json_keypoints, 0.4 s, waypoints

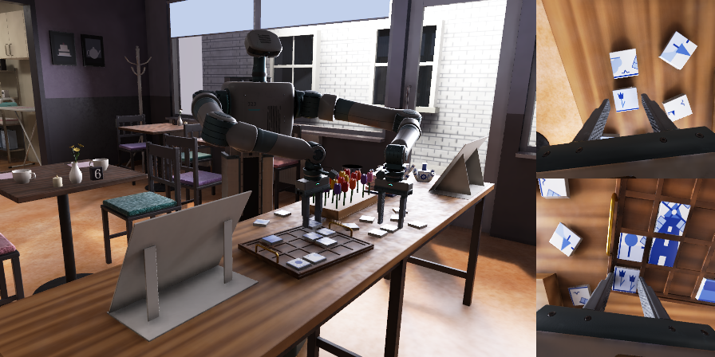R 515 53 781, -4 4 -100, 35 -94 -5, 51. L 586 341 769, 0 0 -100, -88 -47 0, 68. Base. Camera 1804 -590 1276, -91 33 -23, 34 94 1
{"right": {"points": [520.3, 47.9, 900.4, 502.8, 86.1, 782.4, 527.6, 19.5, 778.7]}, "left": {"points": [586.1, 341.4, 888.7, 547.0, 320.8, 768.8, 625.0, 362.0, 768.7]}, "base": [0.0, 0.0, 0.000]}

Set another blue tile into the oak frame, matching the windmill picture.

{"right": {"points": [521.8, 50.4, 887.3, 509.7, 80.3, 767.6, 531.3, 22.1, 767.0]}, "left": {"points": [586.2, 341.1, 877.6, 558.6, 326.4, 757.7, 613.6, 355.5, 757.6]}}
